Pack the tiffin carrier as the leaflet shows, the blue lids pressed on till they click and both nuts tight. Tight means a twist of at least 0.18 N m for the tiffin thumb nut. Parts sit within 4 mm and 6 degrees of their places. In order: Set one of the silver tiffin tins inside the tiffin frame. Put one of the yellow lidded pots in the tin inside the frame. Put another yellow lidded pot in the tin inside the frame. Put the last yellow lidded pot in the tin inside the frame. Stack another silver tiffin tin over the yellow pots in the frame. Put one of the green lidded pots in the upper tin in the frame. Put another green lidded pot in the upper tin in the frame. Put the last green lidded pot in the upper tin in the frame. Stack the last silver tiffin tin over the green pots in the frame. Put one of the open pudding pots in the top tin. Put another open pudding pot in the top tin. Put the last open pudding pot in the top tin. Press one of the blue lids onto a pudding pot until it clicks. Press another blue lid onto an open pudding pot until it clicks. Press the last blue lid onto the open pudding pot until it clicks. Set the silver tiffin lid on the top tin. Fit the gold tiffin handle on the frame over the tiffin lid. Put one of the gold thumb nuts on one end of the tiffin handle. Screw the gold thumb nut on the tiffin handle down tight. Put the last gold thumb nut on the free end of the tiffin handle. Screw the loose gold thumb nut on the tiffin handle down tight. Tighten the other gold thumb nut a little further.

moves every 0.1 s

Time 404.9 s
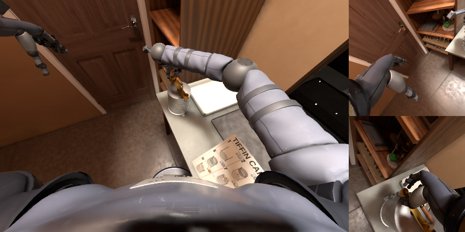C560 R496618387500600500558500582035t515522625i524571625m506572626r490540565l478540559e547560320 L398560340500600500501500400096t515512623i521394624m504394625r487393622l472396602e362554257

hold
R500500500500498501500
hold
R500500499500500500500
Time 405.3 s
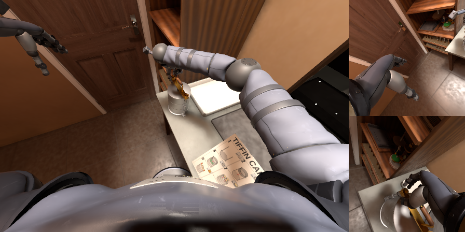C560 R496618387500600500554500584035t515522625i524571625m506572626r490541566l479539560e549560320 L398560340500600500501500400096t515512623i521394624m504394625r487393622l472396602e362554257

hold
Rt500506500i500495500m500495500
Rt500512500i500488500m500488500
Rt501506499i499497500m500497499r500500499l500500499
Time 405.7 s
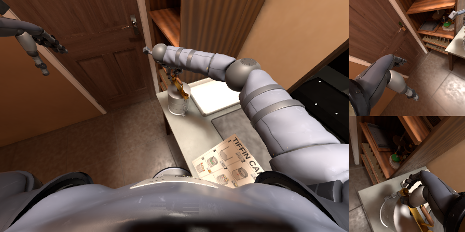C560 R496618387500600500554500584025t515527625i524567626m506567626r490541566l479539560e549560320 L398560340500600500501500400096t515512623i521394624m504394625r487393622l472396602e362554257

Rt500503500i499497500m500497500r500499500l500501500
R500500500t500504499i499497499m500497499
Rt500509498i500493499m500494499r500500499l500500499
Rt501514496i499492498m500492497r500500497l500500497
Rt501515496
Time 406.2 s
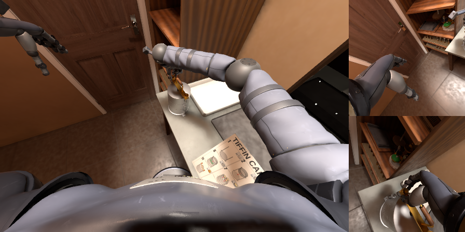C560 R496618387500600500554500584020t515530625i524564626m506564626r490540565l479539558e549560320 L398560340500600500501500400096t515512623i521394624m504394625r487393622l472396602e362554257

Ri499493498r500500497l501500497
Rr500500497l501501498
Rl501501498
Rr500500497l500500498
hold
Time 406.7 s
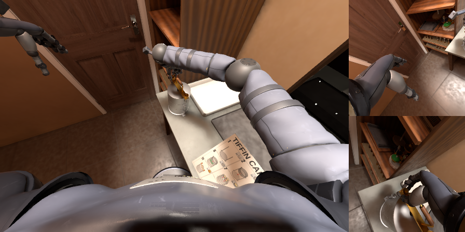C560 R496618387500600500554500584019t515530625i524564626m507564625r491540560l479540554e549560320 L398560340500600500501500400096t515512623i521394624m504394625r487393622l472396602e362554257

Rr500500497l500500498
hold
hold
Rr499501499l500501498
hold
hold
Rr500501499l500501499
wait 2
Rr500502499
Rt501522492i498489496m499489496r500502500l500500501
Rt503532486i497483494m499484493
